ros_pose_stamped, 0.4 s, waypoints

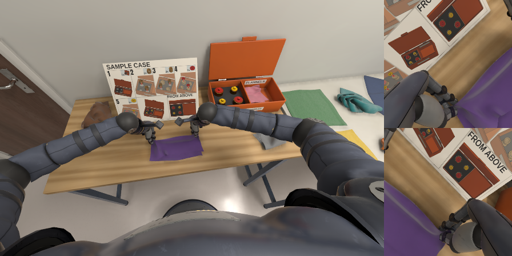R 470 -75 898, -27 0 -96, 95 17 -27, 0, tips 17 40 124, 25 50 126, 6 47 124, -10 43 56, -22 42 50. L 471 134 893, -28 0 -96, -95 18 27, 0, tips 17 -35 124, 25 -49 125, 6 -46 125, -10 -43 56, -22 -42 51. Base. Head -8 58. Camera 118 -9 1526, 52 -7 -85, -14 -99 0
right_pose: {position: {x: 0.4705, y: -0.0753, z: 0.8983}, orientation: {x: -0.638, y: -0.757, z: 0.088, w: 0.107}}
right_gripper: {position: 0.0000}
right_thumb: {thumb_x: 0.0167, thumb_y: 0.0401, thumb_z: 0.1243}
right_index: {index_x: 0.0249, index_y: 0.0502, index_z: 0.1257}
right_middle: {middle_x: 0.0057, middle_y: 0.0474, middle_z: 0.1240}
right_ring: {ring_x: -0.0097, ring_y: 0.0434, ring_z: 0.0556}
right_little: {little_x: -0.0217, little_y: 0.0416, little_z: 0.0505}
left_pose: {position: {x: 0.4706, y: 0.1342, z: 0.8927}, orientation: {x: 0.636, y: -0.759, z: -0.090, w: 0.106}}
left_gripper: {position: 0.0000}
left_thumb: {thumb_x: 0.0166, thumb_y: -0.0348, thumb_z: 0.1242}
left_index: {index_x: 0.0252, index_y: -0.0485, index_z: 0.1252}
left_middle: {middle_x: 0.0061, middle_y: -0.0462, middle_z: 0.1250}
left_ring: {ring_x: -0.0098, ring_y: -0.0429, ring_z: 0.0558}
left_little: {little_x: -0.0217, little_y: -0.0422, little_z: 0.0511}
base: {forward: 0.0000, left: 0.0000, turn_left: 0.000}
head: {pan: -0.139, tilt: 1.013}

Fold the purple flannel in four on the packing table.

right_pose: {position: {x: 0.4982, y: -0.0768, z: 0.8779}, orientation: {x: -0.633, y: -0.751, z: 0.121, w: 0.142}}
right_thumb: {thumb_x: 0.0217, thumb_y: 0.0814, thumb_z: 0.0997}
right_index: {index_x: 0.0161, index_y: 0.0267, index_z: 0.1132}
right_middle: {middle_x: 0.0041, middle_y: 0.0293, middle_z: 0.1115}
right_ring: {ring_x: -0.0098, ring_y: 0.0436, ring_z: 0.0554}
right_little: {little_x: -0.0211, little_y: 0.0416, little_z: 0.0512}
left_pose: {position: {x: 0.4981, y: 0.1335, z: 0.8767}, orientation: {x: 0.630, y: -0.753, z: -0.120, w: 0.143}}
left_thumb: {thumb_x: 0.0206, thumb_y: -0.0768, thumb_z: 0.1011}
left_index: {index_x: 0.0165, index_y: -0.0282, index_z: 0.1140}
left_middle: {middle_x: 0.0033, middle_y: -0.0275, middle_z: 0.1117}
left_ring: {ring_x: -0.0101, ring_y: -0.0424, ring_z: 0.0559}
left_little: {little_x: -0.0212, little_y: -0.0417, little_z: 0.0512}
base: {forward: 0.0003, left: 0.0000, turn_left: 0.000}
